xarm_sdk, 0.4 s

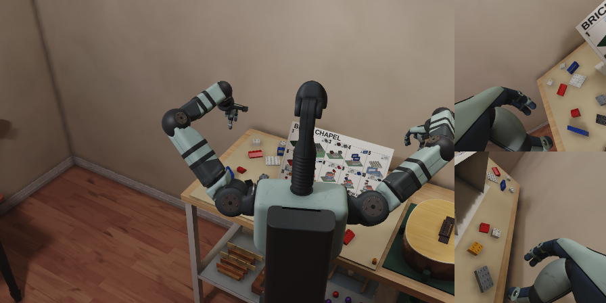R 583 -444 225, 0 0 -100, 81 58 0, 45, tips 13 10 104, 20 68 106, 5 69 105, -9 34 56. L 514 274 332, 0 0 -100, -100 8 0, 45, tips 12 -10 104, 20 -68 105, 5 -68 105, -9 -34 55. Base. Camera -1075 39 1335, 80 13 -58, 14 -99 -2
right.set_servo_cartesian([582.8, -444.0, 225.4, -179.8, -0.2, 125.5])
right.set_gripper_position(479)
right.move_thumb(12.8, 10.2, 104.4)
right.move_index(19.7, 68.1, 105.5)
right.move_middle(5.1, 68.5, 105.3)
right.move_ring(-8.5, 33.9, 55.9)
left.set_servo_cartesian([513.9, 273.8, 331.5, 180.0, 0.2, -94.5])
left.set_gripper_position(478)
left.move_thumb(12.3, -10.1, 104.2)
left.move_index(19.9, -68.0, 105.4)
left.move_middle(4.8, -68.0, 105.1)
left.move_ring(-8.6, -33.8, 55.1)
base.move(0.0, 0.0, 0.0)

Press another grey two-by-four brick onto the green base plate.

right.set_servo_cartesian([599.4, -441.2, 138.8, -179.8, 0.1, 117.4])
right.set_gripper_position(485)
right.move_thumb(12.9, 9.6, 104.6)
right.move_index(19.7, 68.3, 105.5)
right.move_middle(5.1, 68.7, 105.3)
right.move_ring(-8.5, 33.9, 56.2)
left.set_servo_cartesian([514.3, 274.0, 331.2, 179.9, 0.1, -94.5])
left.move_thumb(12.1, -10.2, 104.2)
left.move_index(20.3, -68.4, 105.3)
left.move_middle(4.8, -67.9, 105.1)
left.move_ring(-8.6, -33.8, 54.9)
